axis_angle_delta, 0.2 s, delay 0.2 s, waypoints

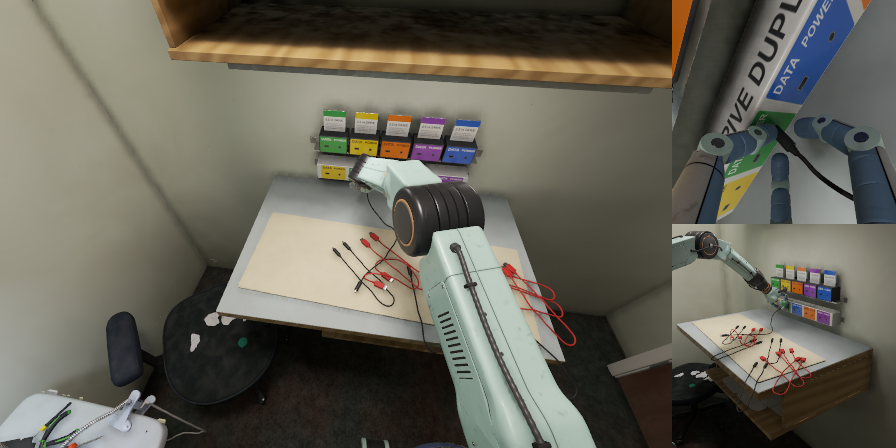R 796 216 913, 71 -2 -70, -70 0 -71, 25, tips 0 -16 147, 22 7 143, -21 8 144. Base. Head 8 50. Camera 44 221 1555, 64 9 -76, 14 -99 0

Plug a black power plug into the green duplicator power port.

position: -0.2 0.0 0.4; rotation: -0.62 -0.53 -0.58 0.3; gripper: 2.5; thumb: 0.0 -0.3 -0.1; index: -0.3 0.4 0.4; middle: 0.2 0.4 0.3
base: 0.0 0.0 0.0
